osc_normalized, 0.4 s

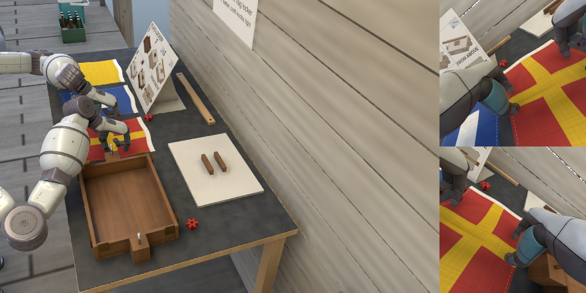R 715 -176 11, 1 0 -100, 100 -2 1, 28, tips 21 24 153, 22 90 156, 9 55 93. L 712 16 11, 1 0 -100, -100 2 -1, 18, tips 21 -33 153, 22 -88 156, 8 -55 93. Base. Camera 551 -1469 1050, 33 71 -62, 93 -37 7

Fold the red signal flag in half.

[0.000, 0.000, 0.000, 0.000, 0.000, 0.000, 1.00, 0.021, 0.219, -0.046, 0.023, -0.140, -0.057, 0.000, -0.006, -0.022, 0.002, 0.000, -0.001, 0.000, 0.000, 0.000, 0.93, 0.000, -0.018, -0.006, 0.007, 0.021, -0.001, 0.000, 0.000, 0.000, 0.000, 0.000, 0.000]
